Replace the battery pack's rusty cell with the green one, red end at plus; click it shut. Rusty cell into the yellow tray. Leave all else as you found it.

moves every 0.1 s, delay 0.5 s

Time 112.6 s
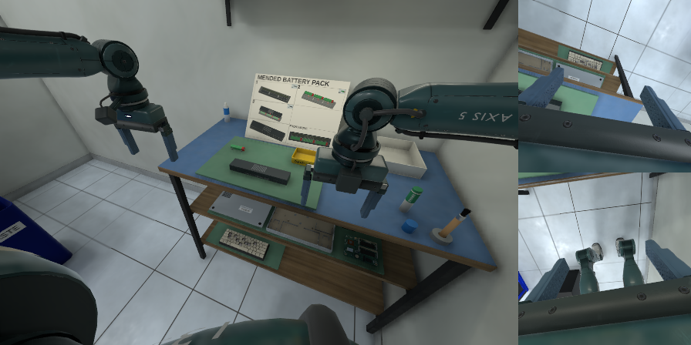C539 R538581321501600500596499472110e600518280 L430571358501600500404501527110e390508295

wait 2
L498500499500499500500
L494499498500496500500
L491499497500494499500
L488499496500492499500e492502491
L485499495500490499500e491502489
L482499494500487498500e489504486
L481501492500485497500e487507484
L481503490499484497500e486509484
L482504488499483496500e485511483
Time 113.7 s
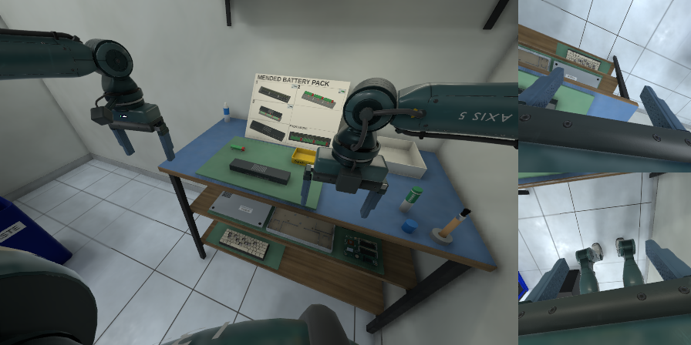C539 R538581321501600500596499472110e599518280 L428571357502600500402502521110e388509294

L484506487498482495500e484515482
L486509487497482494500e485518483
L490512486496482493500e486521485
L495514486496481493500e487524487
L501515487495482492500
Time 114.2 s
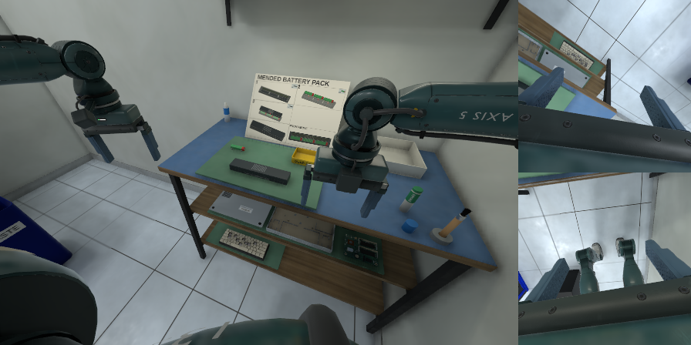C539 R538581321501600500596499472110e600517280 L418572352507600501401507492110e380513285

L507517488494483492500e490528491
L513517488493484491500e493532497
L519517489492486491500e495533500
L526516491492488492500e498532506
L531514493492490493500
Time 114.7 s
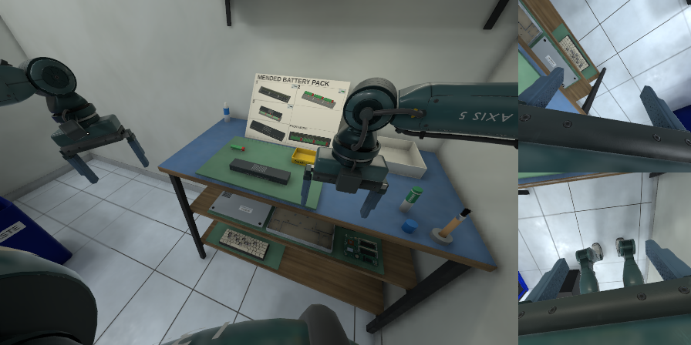C539 R538581321501600500596499472110e600518280 L414577346519598499409517463110e374522278

L535511494492492493500e504530514
Re500499500 L539508494492494494500e507527517
L542505495492495496500e510522522
L543502494493497498500e513519525
L542499494493498499500e514515525
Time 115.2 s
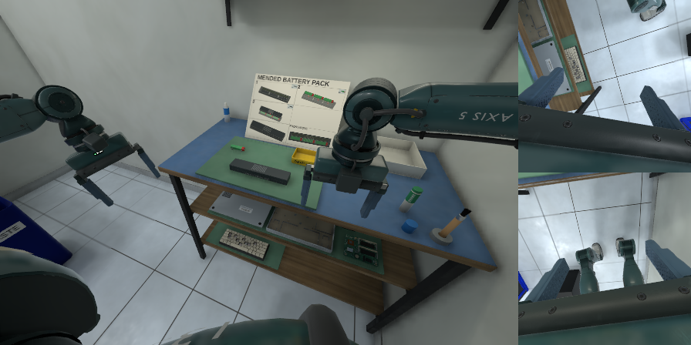C539 R538581321501600500596499472110e600517280 L425587340536593492426523437110e371541278

L540497493494499500500e515510525
L538495493495500502500e516507525
L536494492497500503500e517503525
L533493492498500504500e517498524
L529493492498500505500e517495523
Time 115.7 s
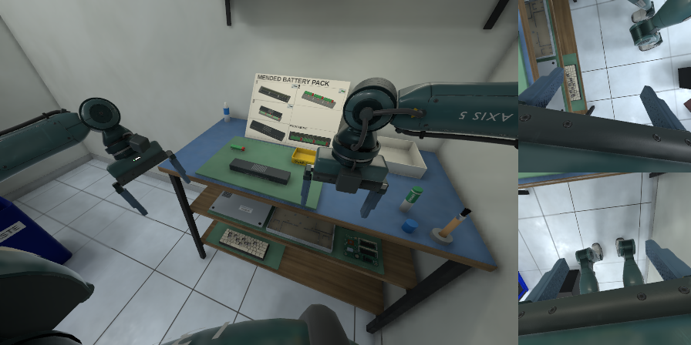C539 R538581321501600500596499472110e599517280 L446589337542589482433517428110e377553289

L525493493499501505500e518493522
L521494493500501506500e516492519
L518494493501500506500e514491516
L515494494501500505500e512492513
L512495495501500505500e512491512
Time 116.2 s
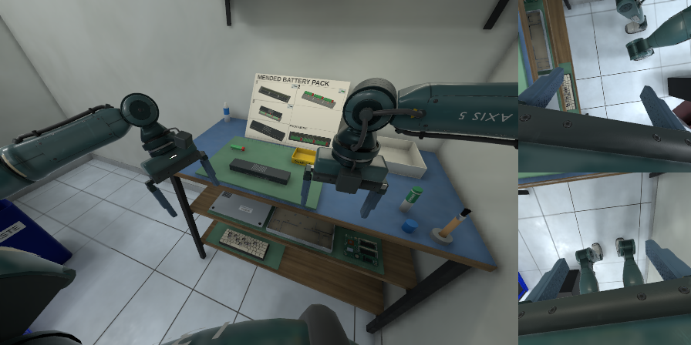C539 R538581321501600500596499472110e599517280 L463586333537590477432509427110e384554300

L509496496501500504500e509491509
L506497497501500503500e506493506
L504498498501500502500e504495504
hold
hold
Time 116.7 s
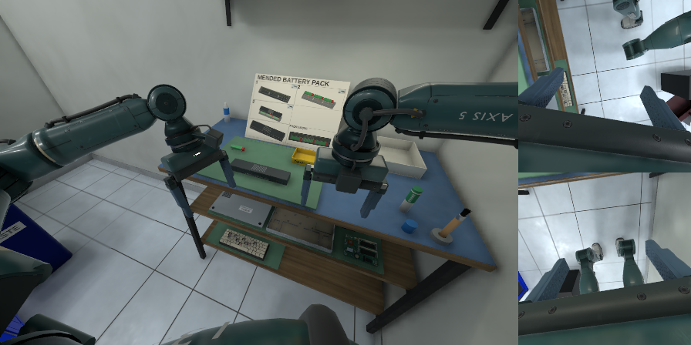C539 R538581321501600500596499472110e599517280 L473583330527594477431502428110e392550309

L500500500
hold
hold
B501501500
B505504501
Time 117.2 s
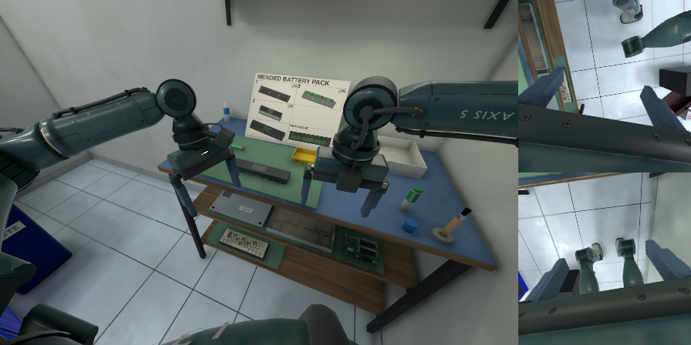C539 R538580321501600500596499472110e599517280 L475581329523595479431500428110e395546312

L500500500 B512510503
B519516505
B525521507
B531525508
B536529510
B540533511
B542536511
B544538511
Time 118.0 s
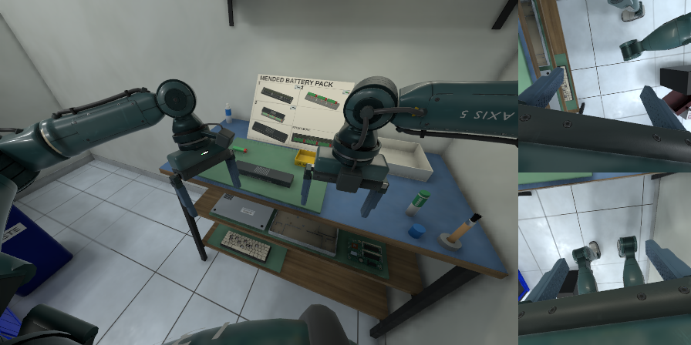C539 R538580321501600500596499472110e599517282 L475581328523595479431500428110e394546314

B546538512
B546538513
B545537512
B543536511
L500500500500500501500 B540534510
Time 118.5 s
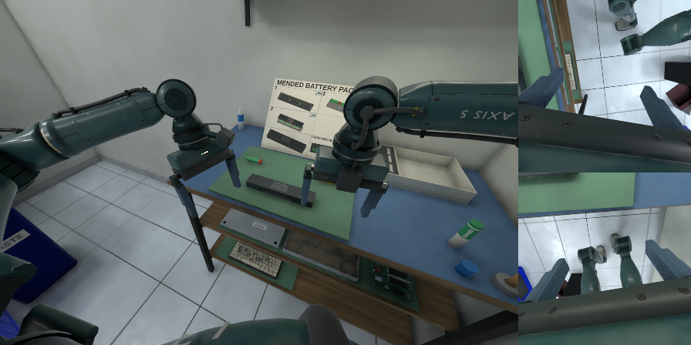C539 R538580321501600500596499472110e599517280 L475581328523595479431500428110e395546312

B536530510
B531526509
B526521507
B520516505
B513511503
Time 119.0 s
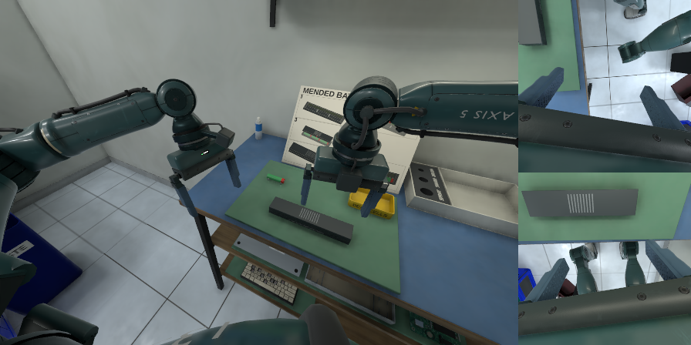C539 R538580321501600500596499472110e598517283 L475581328523595479431500428110e394546314

B506506502
hold
hold
hold
L500500500
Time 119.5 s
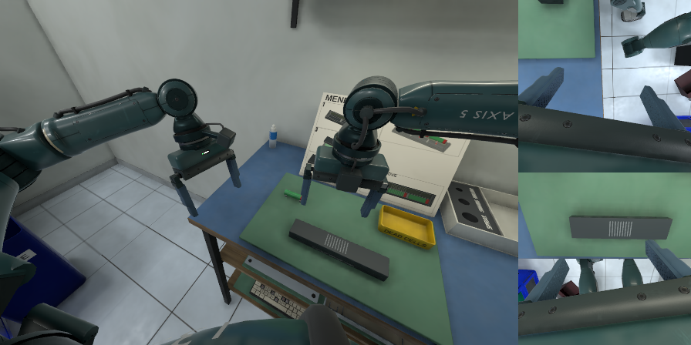C539 R538580320501600500596499472110e600517279 L475581329522595478431500428110e395546312

hold
hold
R507505495498509504496
R513510490496519509491
R518514487495525512500
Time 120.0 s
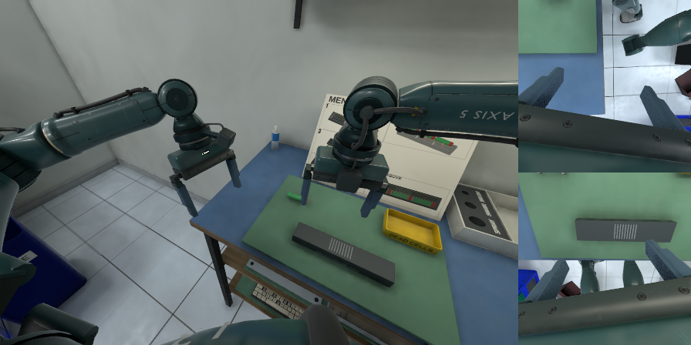C539 R538580321501600500596499472110e599517280 L475581329522595479431500428110e395546313

R519514487495526513494 L502501500500500500495
R520515487495527514500 L510505500500499500500
R520515487495527514495e530517467 L521510499499497499489
R520514488494527513500e527516466 L536515498499495499500
R520513488494527513495e525516463 L547518496499494499491
R521514488494528513500e523517460 L555519493500494498500
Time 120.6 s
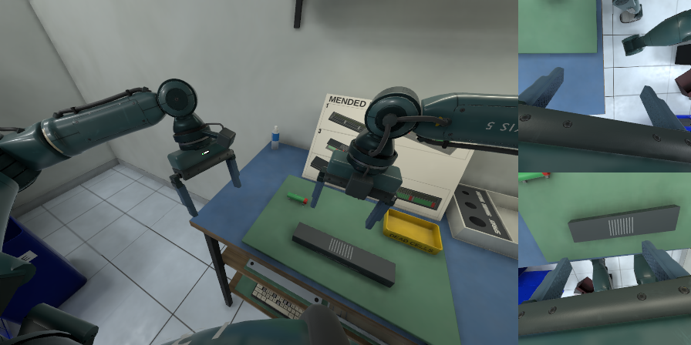C539 R543584316487599496585509448097e611523272 L475581329522595479431500428110e395546313

R521514488495527513495e521517457 L558518490500494498494
R520513489495527513500e518517456 L559517488499494498500
R521514489495527514495e514516455 L559516487499495499495
R521514489494527514500 L559515485500495499500
R522514490494527513495 L559513484500495498495
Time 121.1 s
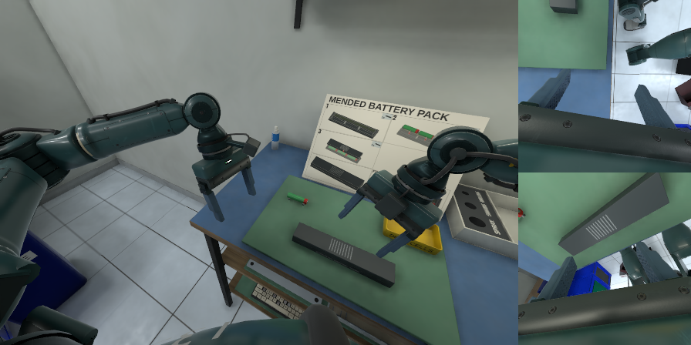C539 R553592310462593500545518413085e625532253 L492588327525595479436499423088e409550321

R522513490495527513500 L559513483500496498500
R522513490495527513496 L558513482500496499496e554504501
R520512490495524512500 L556511482500496499500e551501498
R517510492496520510500 L550509484500497498500
R510507496498512505500 L538507489500498498500
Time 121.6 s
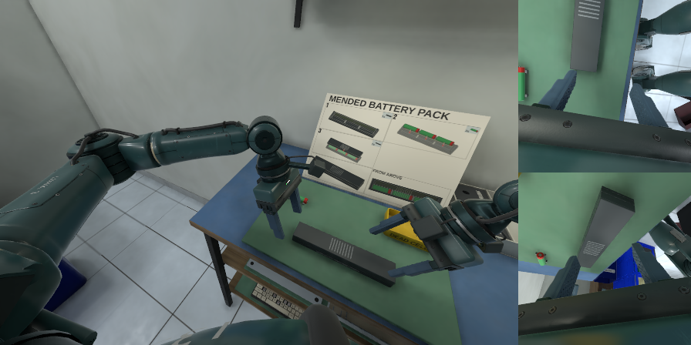C539 R564598304444581515494514401071e632540230 L523596320529594480444500417073e435555329

L526504492500498499500
R500500500500500500500 L513502497
L505501499500500500497
L501500500500500499497
hold
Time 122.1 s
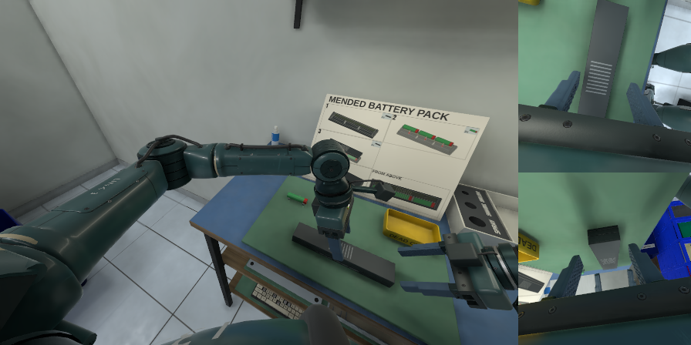C539 R573605300438571533454501411066e632544214 L549602312531593481449500414068e456557328

hold
hold
R498505501 L508502495
R496511501500501500497 L517505490
R496514500 L522510487500501501500
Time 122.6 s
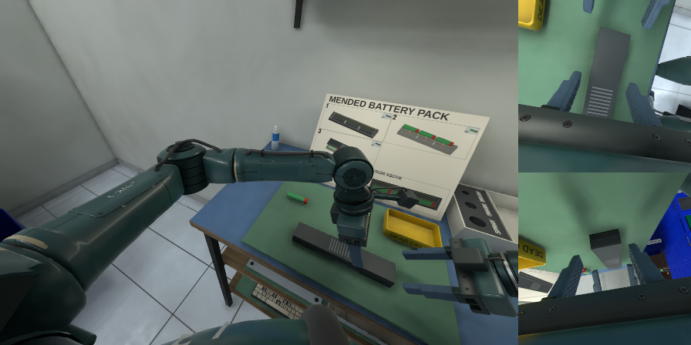C539 R574605299439571535450500413066e632544213 L556603310532593481450500413065e463558327

R496514500 L521512487
R496513501 L517514489
R496512501 L512513493
R498507500 L506508497
hold
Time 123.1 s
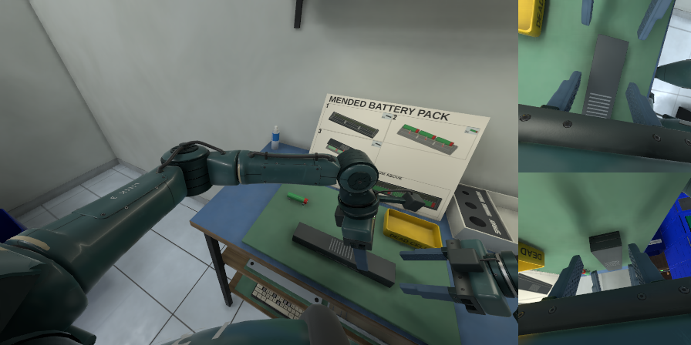C539 R573607299439571535450500413063e632544214 L559604308533593481450500413065e466558326

R500500500
L500500500500500499472
hold
hold
hold
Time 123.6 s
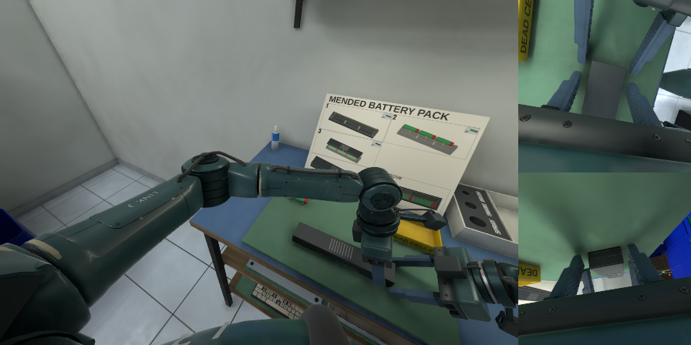C539 R572613300439571536450500414063e632545217 L567610303532593481450500414065e474561322

hold
hold
hold
hold
R500501500 L500497500499500499500
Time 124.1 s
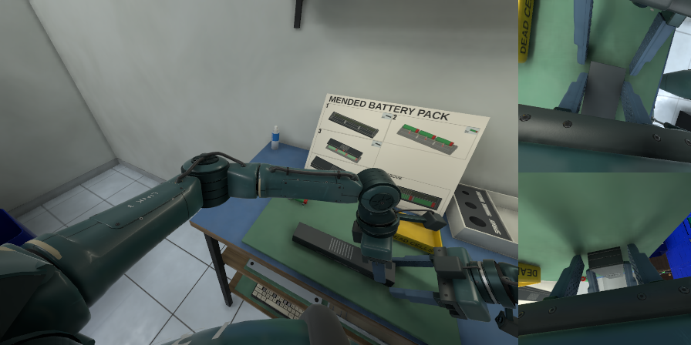C539 R572613300439571536450500414063e632545217 L567610303533593481450500414048e474562322

L499494500499500498500
L499492500498500497500
L499493501498500497500
L500495501499500498500
hold
L500499500
R500500500500500500474
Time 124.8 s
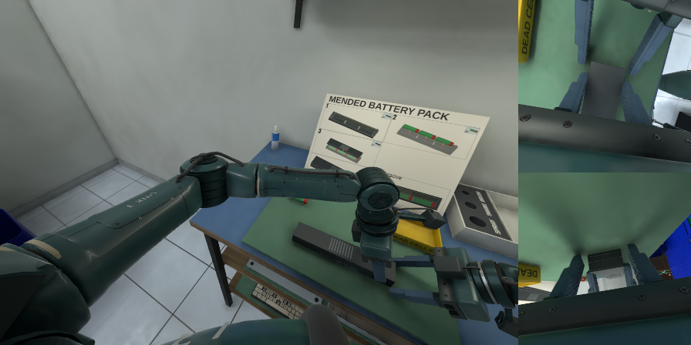C539 R572614300439571536450500414063e632545217 L567609303535592480450500414047e472562323

hold
hold
hold
R500500500
hold
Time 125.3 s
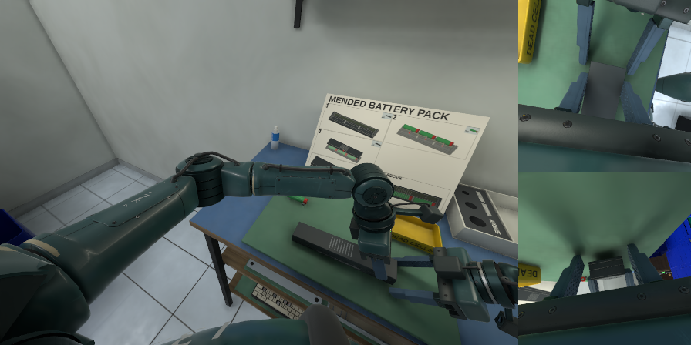C539 R572614300439571536450500414062e632545217 L567607303537590478450500414047e471562323

hold
L500496500
L500492500
L500488500
L499489500501500502500e502488502
L494486502502500504500
R500500500499500499500 L486484505502500505500
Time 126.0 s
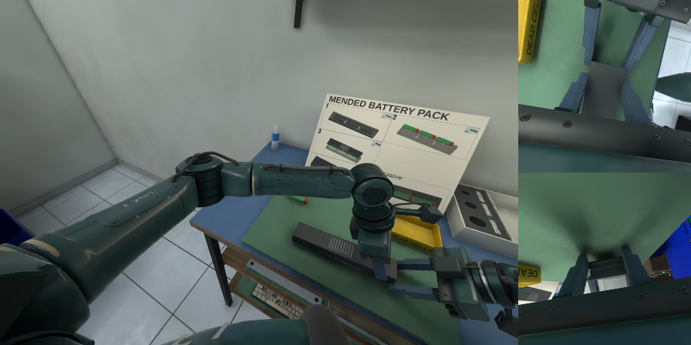C539 R572613300439571536450500414047e632545217 L567607303537590478450500414047e471562323

R500501500496500494500 L471489510
R500501499493500488500 L458495515
R501501499491500485500 L449499518
R501502499491500484500 L447500518
R501502500491500484500e498490526 L447500519e447500504
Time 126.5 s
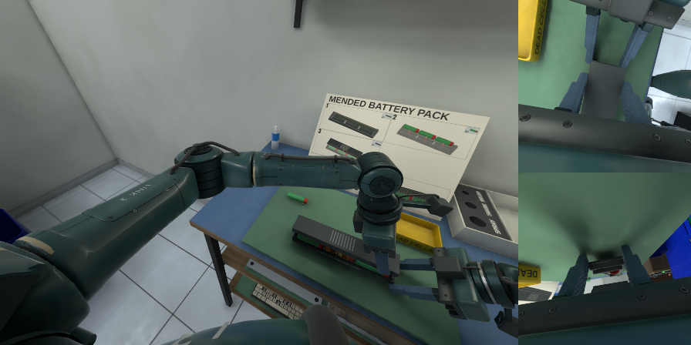C539 R572614300439571536450500414047e632545217 L565601304534592480450500414047e472557324

R501502500491500484500 L447499519e447497501
R501502500490500484500 L447499519e448498497
R501502499490500484500 L447499519e448499493
R501502499491500484500 L447499519e451496490
R501502499491500484500 L447499518
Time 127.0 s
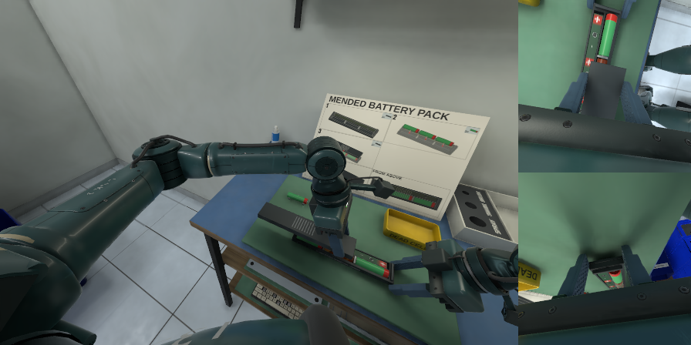C539 R572615299458588525449500414048e632543226 L539599313533593481450500413047e446557329

R501501500491500484500 L449499518
R500501500491500486500 L453499517
R500501500494500491500 L463499514
R500500500498499496510 L474500509
L487500504
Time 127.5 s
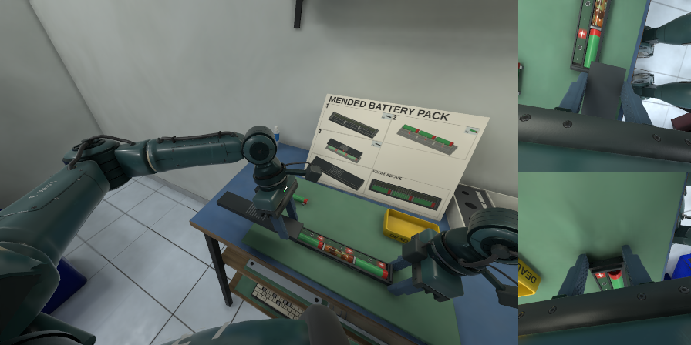C539 R573615299482598511449500414048e630539238 L514598322533593481450500414047e424556326

hold
L499500501
hold
L500500500
hold
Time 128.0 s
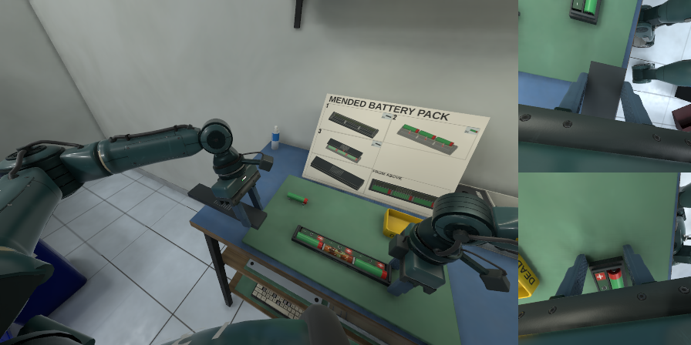C539 R573615299499600501450500414058e626535251 L494598329533593481450500414047e404555318

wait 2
R500491499
R498481500499500499493e499488500
R490476505
R479479510499500499485
R467488516
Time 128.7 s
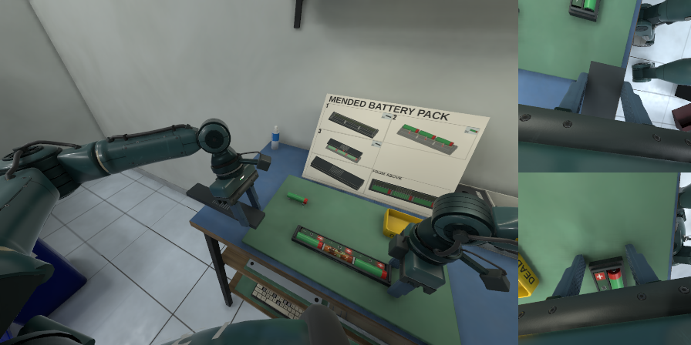C539 R573615299499600501450500414058e626535251 L494598329532593481450500414047e404555318

R458497521500500500492
R455502522e468496545
R457502520500500500496
R466501516
R477501510500500501500
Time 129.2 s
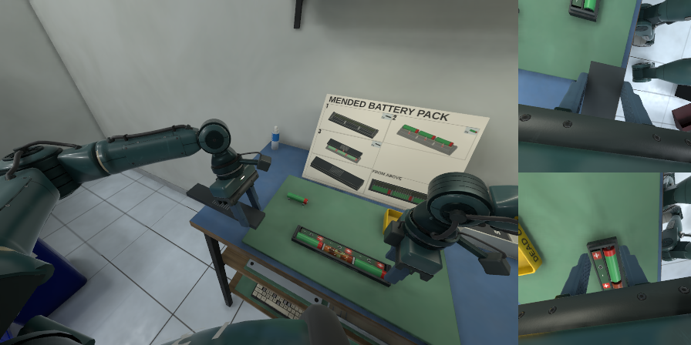C539 R565606303500600500450500414042e622530259 L494598329532593481450500414047e404555318

R489500506
hold
R500500500
hold
hold
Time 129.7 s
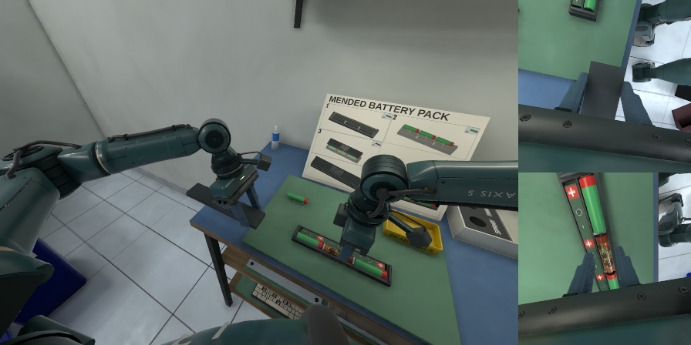C539 R546607312501600500450500414030e608529277 L494598329532593481450500414047e405555318

hold
R502507500500500500494
R503514500
R503516500
R502513500
R500508500
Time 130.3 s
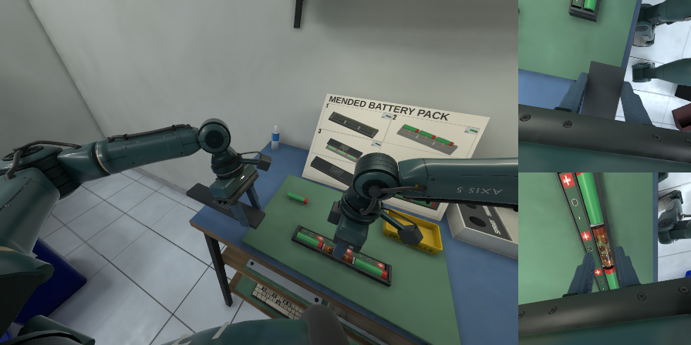C539 R546607313500600500450500414030e607529277 L494598329533593481450500414047e404555318

R500503500
hold
R500501500500500500488
hold
hold
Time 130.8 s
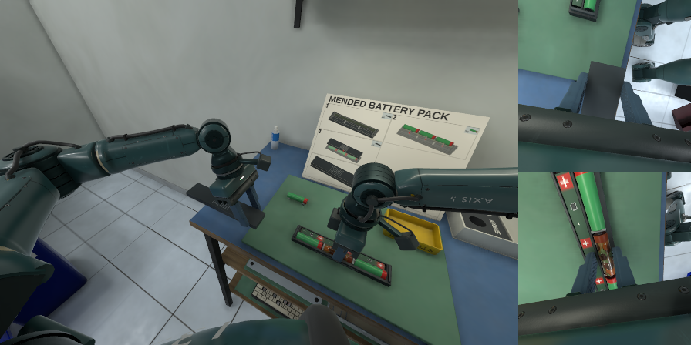C539 R547613313500600500450500414024e608533278 L494598329533593481450500414047e404555318

hold
hold
hold
R500490500
R502480500
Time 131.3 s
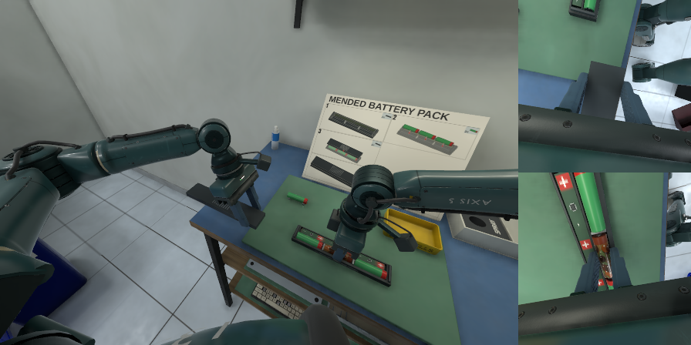C539 R547613313500600500450500414017e608533278 L494598329533593481450500414047e404555318

R512473504
R525475507
R538485512
R548496515e518499478
R553503516
R553502517
R553503516
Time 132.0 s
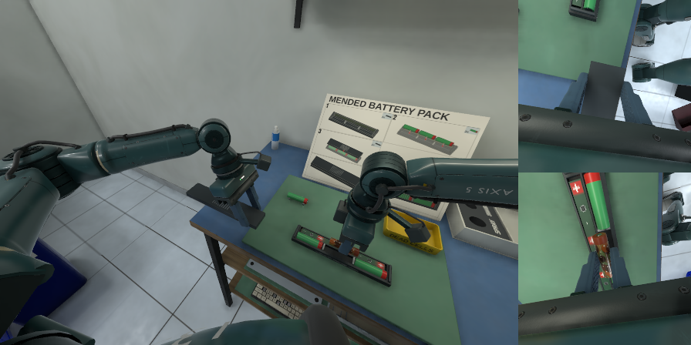C539 R550605314500600500450500414017e609530275 L494598329533593481450500414047e405555318

R553503516500499499500
R551503515
R547502515
R537501512
R526501508
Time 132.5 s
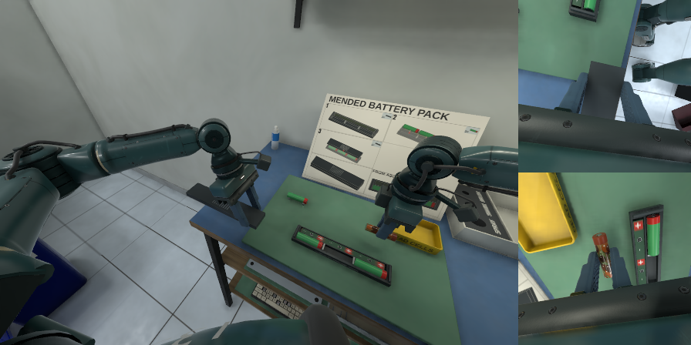C539 R578603322499600500450499414017e619531263 L494598329533593481450500414047e404555318

R513500504
hold
hold
hold
R499508499e499499502
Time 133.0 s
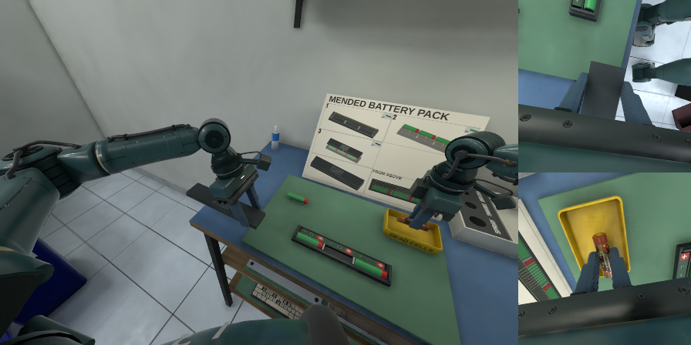C539 R599604329500600500451500413017e622533259 L494598329532593481450500414047e404555318

R499515499
R499517499
R500515499
R500512500
R500509500501500500511
hold
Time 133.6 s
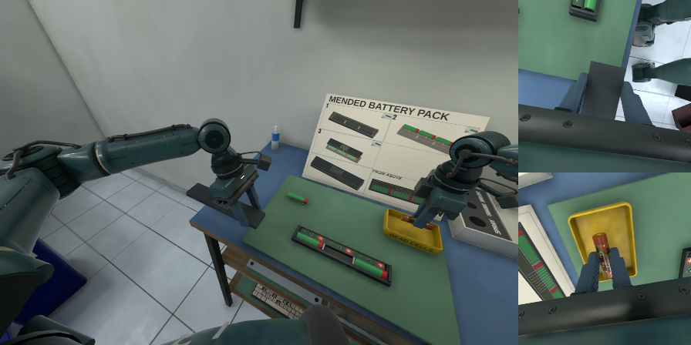C539 R600606329500600500450500413017e622534260 L494598329533593481450500414047e404555318

R500501500500500500500
hold
R500500500
hold
hold
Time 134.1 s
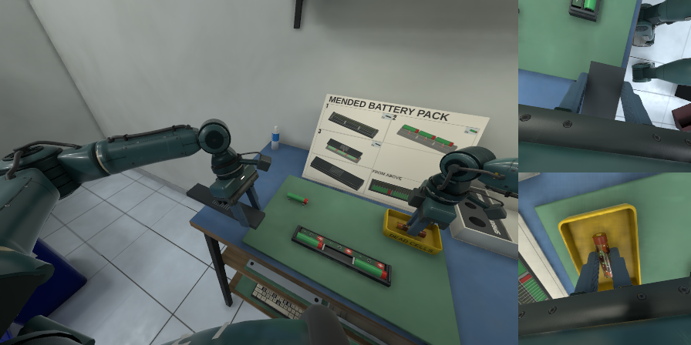C539 R600613329500600500451500413027e622536260 L494598329532593481450500414047e404555318

hold
R500489500
R498479501
R490473505
R479476509
R465486515
R455496519
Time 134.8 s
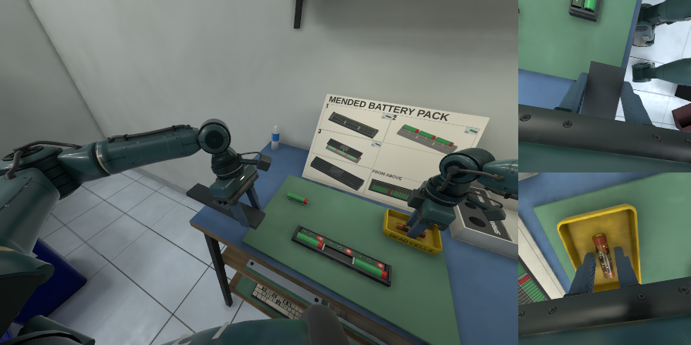C539 R600613329500600500451500413028e622536260 L494598329533593481450500414047e404555318

R450502521e474497533
R449503521e471498533
R450503521e469501532
R450503521500500501503e467504531
R450502521e465502528
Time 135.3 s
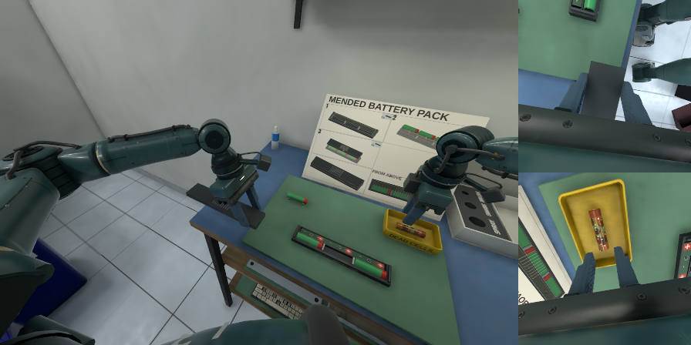C539 R589603333500600500451500413028e616532268 L494598329532593481450500414047e404555318

R450502521
R450503521
R450503521500501500500
R452502520
R456502518501500500503
